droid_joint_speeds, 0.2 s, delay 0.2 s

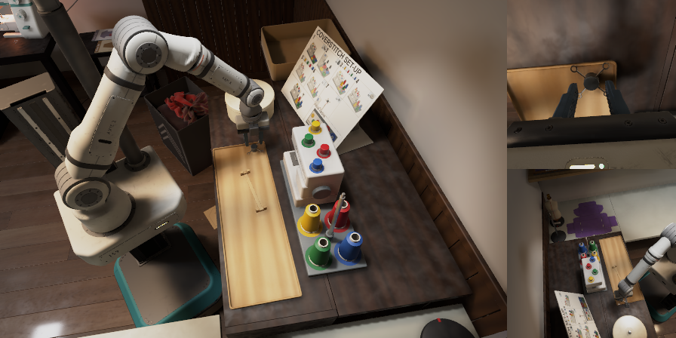R joints -89 37 103 0 40 -66, 73 537 920, 0 0 -100, 43 90 0, 40. Torso joints 537. Base. Camera 721 135 1762, -52 31 -80, 57 82 -5

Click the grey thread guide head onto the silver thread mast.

[0.00, 0.02, 0.01, 0.00, -0.03, 0.00, 0.63, 0.000, 0.000, 0.000, 0.00]
